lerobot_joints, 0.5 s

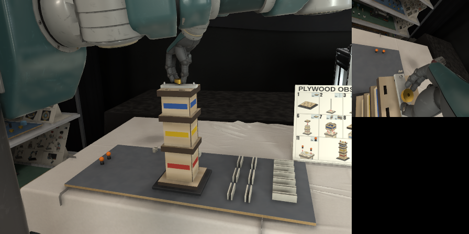R joints 100 65 -98 120 92 -52 4, 475 -127 361, 0 -1 -100, 62 78 -1, 30, tips 15 24 124, 24 70 125, 6 69 125, -10 41 63, -22 40 56. Torso joints 756. Base. Camera -336 -407 498, 90 33 -29, 33 -94 -5
{"j1.pos": 100.5, "j2.pos": 64.6, "j3.pos": -98.3, "j4.pos": 120.1, "j5.pos": 91.6, "j6.pos": -52.4, "j7.pos": 4.3, "grip.pos": 32, "thumb_x.pos": 14.6, "thumb_y.pos": 24.2, "thumb_z.pos": 124.3, "index_x.pos": 23.8, "index_y.pos": 69.6, "index_z.pos": 125.4, "middle_x.pos": 6.5, "middle_y.pos": 69.4, "middle_z.pos": 125.2, "ring_x.pos": -10.0, "ring_y.pos": 40.7, "ring_z.pos": 63.0, "little_x.pos": -21.7, "little_y.pos": 40.2, "little_z.pos": 56.4, "t1.pos": 756.2, "forward.pos": 0.0, "left.pos": 0.0, "turn_left.pos": 0.0}

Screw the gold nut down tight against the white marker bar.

{"j1.pos": 94.5, "j2.pos": 54.2, "j3.pos": -92.6, "j4.pos": 98.9, "j5.pos": 125.6, "j6.pos": -73.6, "j7.pos": -65.1, "grip.pos": 32, "thumb_x.pos": 14.3, "thumb_y.pos": 23.9, "thumb_z.pos": 124.3, "index_x.pos": 23.7, "index_y.pos": 69.7, "index_z.pos": 125.4, "middle_x.pos": 6.4, "middle_y.pos": 69.5, "middle_z.pos": 125.2, "ring_x.pos": -10.0, "ring_y.pos": 40.8, "ring_z.pos": 66.3, "little_x.pos": -21.7, "little_y.pos": 39.9, "little_z.pos": 58.1, "t1.pos": 757.4, "forward.pos": 0.0, "left.pos": 0.0, "turn_left.pos": 0.0}
